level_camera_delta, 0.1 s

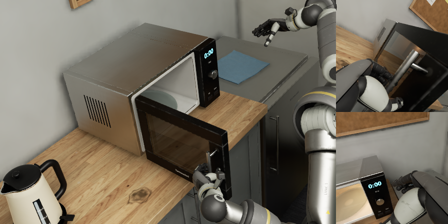R 236 797 1565, -77 62 -17, -26 -5 96, 81, tips 13 -10 103, 18 89 104, 3 90 105, -11 90 102, -24 88 86. L 9 984 1094, 51 27 82, 85 0 -53, 21, tips 13 -23 104, 18 -57 105, 4 -55 105, -10 -54 102, -24 -60 92. Camera 2056, -7 57 82, 99 13 0

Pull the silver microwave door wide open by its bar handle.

R500500500 L500500500500500500507t500504500i500499500m500496501r500494500l501498500
